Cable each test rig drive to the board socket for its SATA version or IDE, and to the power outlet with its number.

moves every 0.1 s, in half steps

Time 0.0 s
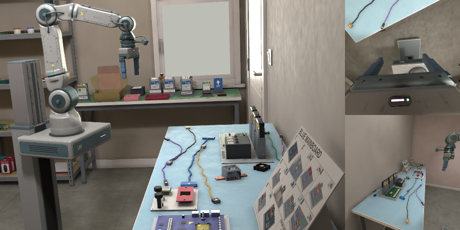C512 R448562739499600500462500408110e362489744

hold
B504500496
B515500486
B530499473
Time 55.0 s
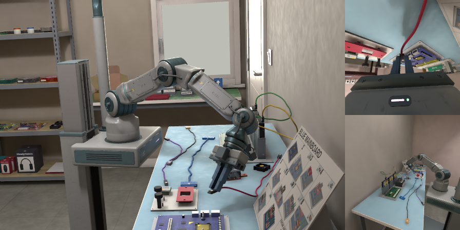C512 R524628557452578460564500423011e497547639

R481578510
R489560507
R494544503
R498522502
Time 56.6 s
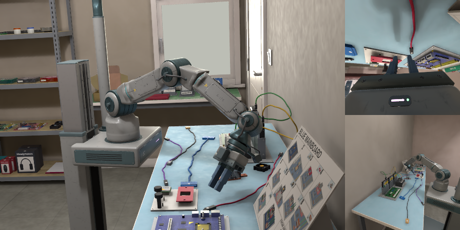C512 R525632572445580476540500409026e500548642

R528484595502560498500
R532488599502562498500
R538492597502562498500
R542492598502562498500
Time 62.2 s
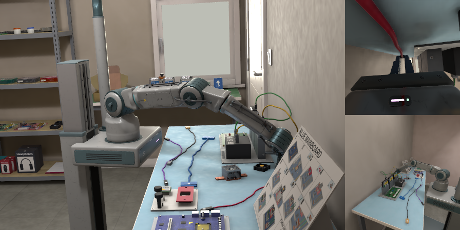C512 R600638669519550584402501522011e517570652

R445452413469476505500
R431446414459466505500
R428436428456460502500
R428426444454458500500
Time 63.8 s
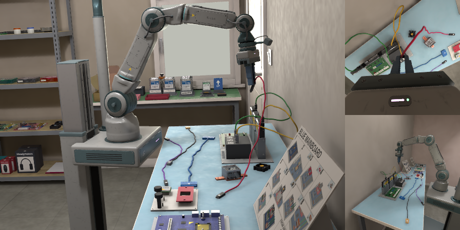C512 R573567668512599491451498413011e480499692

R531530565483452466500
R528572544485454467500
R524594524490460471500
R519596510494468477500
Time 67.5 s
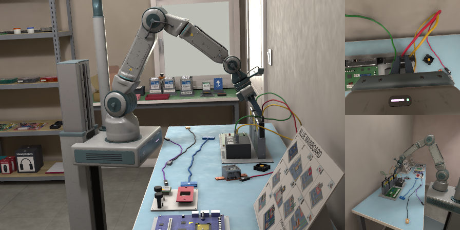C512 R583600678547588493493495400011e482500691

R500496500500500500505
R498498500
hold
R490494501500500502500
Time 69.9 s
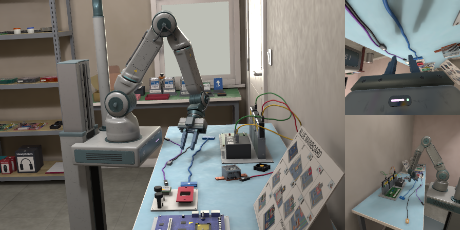C512 R505630665473570434592499461032e492506695

R479536488485486507500
R491528493492492505500
hold
R498502500
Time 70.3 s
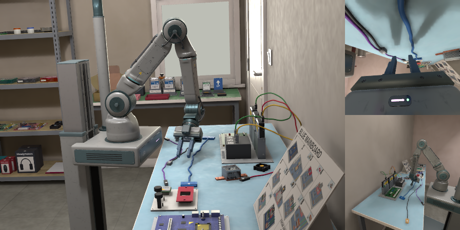C512 R502635663475564427595500468032e500512697

hold
hold
B496500500
B484500500
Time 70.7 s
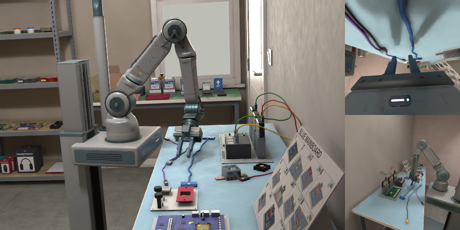C512 R501635664475564427595500468032e500512697

B470500500
B464500500
B471500500
B486500500
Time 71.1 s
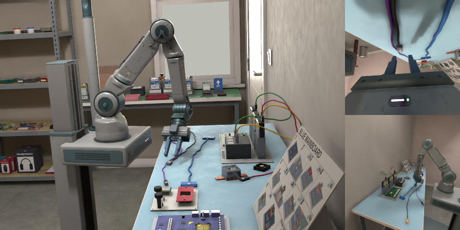C512 R488635667475564427595500468032e487512700

hold
hold
hold
hold
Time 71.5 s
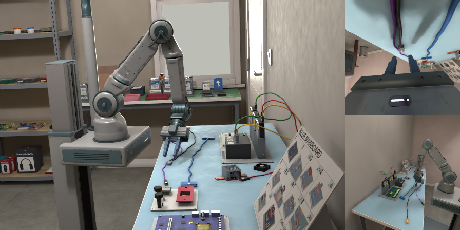C512 R488635667475564427595500468032e487512700

hold
R498516498500500500490
R496532496
R500532498
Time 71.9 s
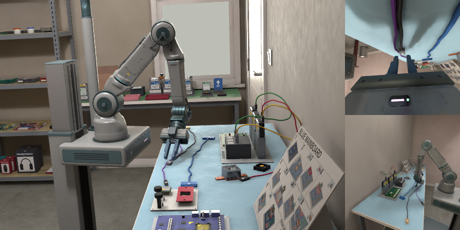C512 R488639667475564427595500468022e490514700

R500522500
R498512500
hold
hold
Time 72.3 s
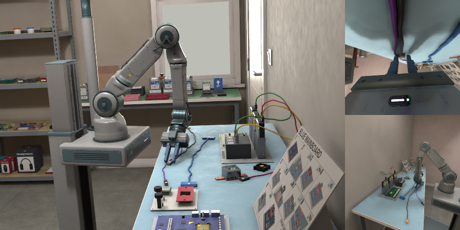C512 R488641667475564427595500468022e493517700

R500502500502498498478
hold
hold
hold
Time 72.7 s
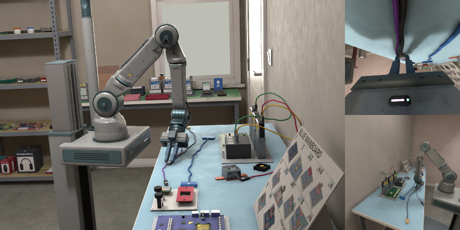C512 R487641667476564427595500468015e492517700

hold
hold
R506478500502502498500
R514454503506506497500
R529434508515516493500
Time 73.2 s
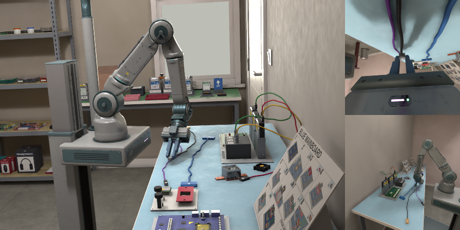C512 R490635667474567430594500465015e487512700

R551426516523524488500
R572424522532532481500
R586426527534538475500
R596428528535540471500
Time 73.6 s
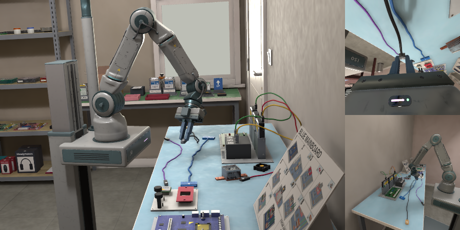C512 R506619673472585455582496442015e469500696

R600428528535542469500
R602428529531542464500
R602428529527542462500
R602428529525542462500
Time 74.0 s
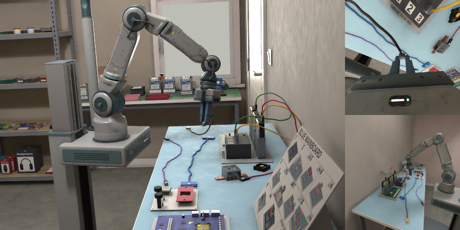C512 R528603679486598483558494419015e463498694

R600430528523542460500
R594438526519542459500
R586448525518544457500
R570472522516542455500
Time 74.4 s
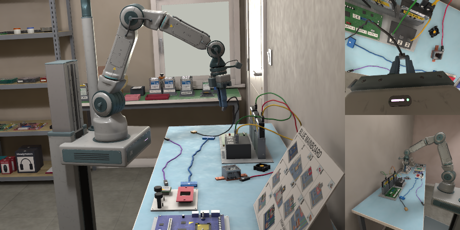C512 R548590685514599497527494404015e460496694

R549502516512540453500
R525544510512536451500
R510576505510530449500
R506594499508522452500
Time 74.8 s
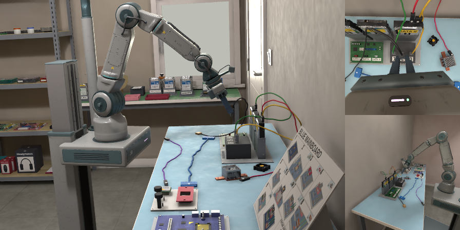C512 R554601687548588498500497400015e456495696

R508594499505516458500
R512582499502510472500
R512562499501506484500
R510538499
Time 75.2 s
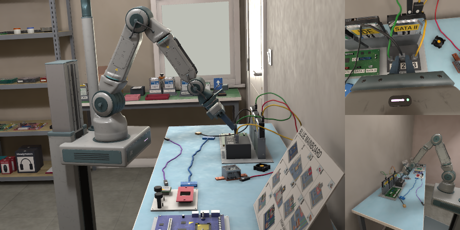C512 R557616686563578495493500400015e466499693

R504518500500500498500
R500506500
R500502500
hold
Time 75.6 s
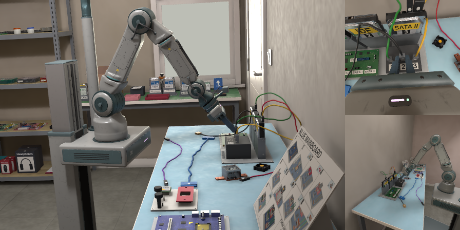C512 R557617686563577496493500400015e468501692

hold
hold
R500508500
R500516500
R500518500500500502500
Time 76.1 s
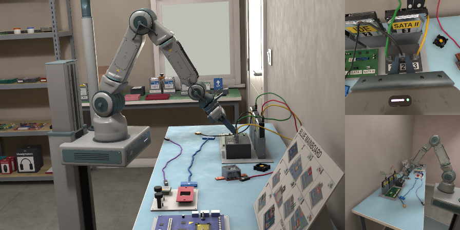C512 R557620686563577496493500400015e470501692

R500516500
R500512502
R500508500
R500508500
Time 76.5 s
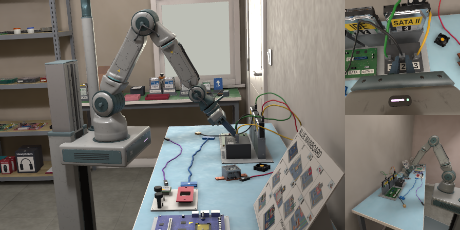C512 R557622686563578495493500400015e472503691

R498512500
R498518500
R498522500
R498528500
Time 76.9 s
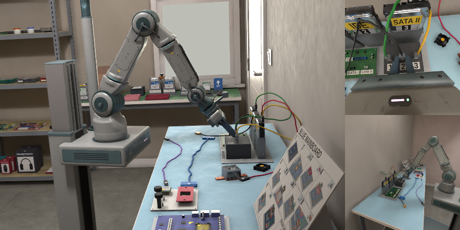C512 R557623686565576495493500400015e473503691

R498532500
R498530500
hold
hold
R498520500
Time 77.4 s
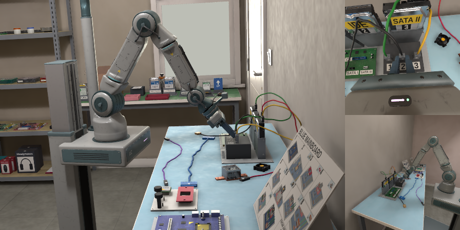C512 R557623686565576495493500400015e474504690

R500512500
R500504500
R500498500
R500496500
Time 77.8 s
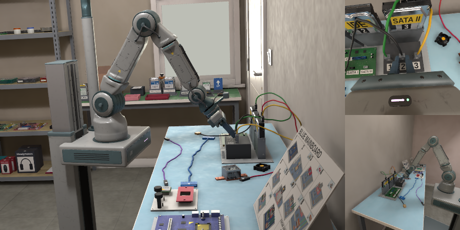C512 R557623686563578496493500400015e473503691

hold
hold
hold
R500500500500500500500
hold
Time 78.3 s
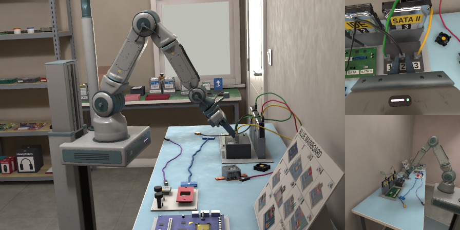C512 R557623686562578496493500400015e473503691

hold
hold
R500500500500500500510
R500500500500500500507
hold
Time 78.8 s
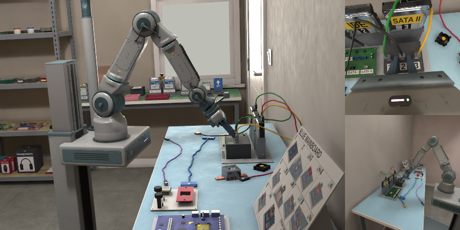C512 R557623686562578496493500400022e473503691

hold
R492496501
R473484506500500502500
R456480518501502510500
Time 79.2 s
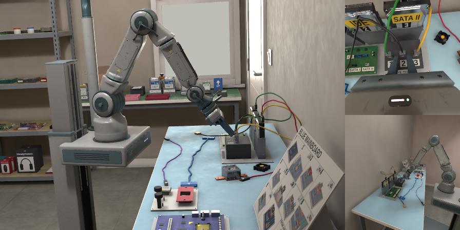C512 R554621687561579496493500400022e470502692

R448488542506508525500
R450502566511512535500
R461510581515516541500
R467516588516520545500e516506570
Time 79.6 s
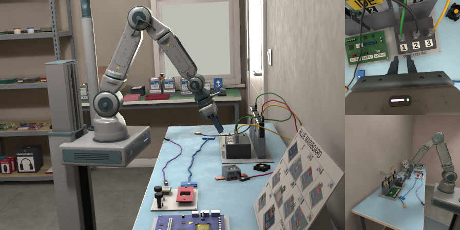C512 R544622702538592498482506402022e467498706

R468520598518524548500
R465520603518526548500
R465518609518528548500
R465516611520530548500
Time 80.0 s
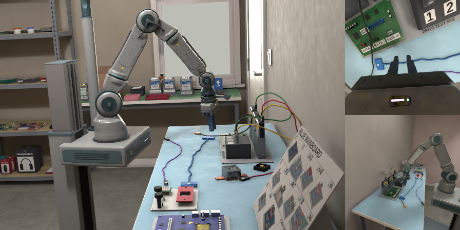C512 R536626724504600507460508409022e473502716

R467514614522532546500
R469512614524532544517
R468510618526532544500
R470510618529530543500
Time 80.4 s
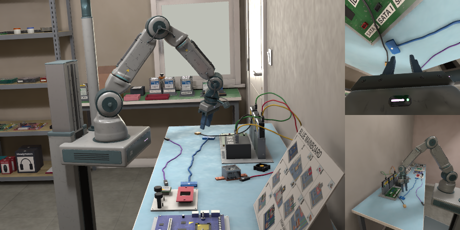C512 R529628750475593526437505423039e482509721

R472508616531530541500
R475506612531530539500
R479508603531526533500
R485514587528522526500
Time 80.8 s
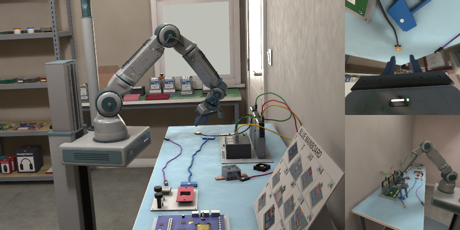C512 R524630773460576551422501437039e492517723

R489526557521514518500
R495534532513508509500
R499524514508504505500
R500512502
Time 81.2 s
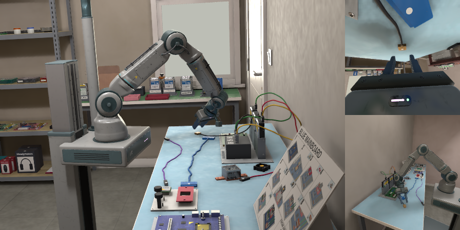C512 R523635779457568560419500442039e499525722

hold
hold
hold
R500512498
R498526498
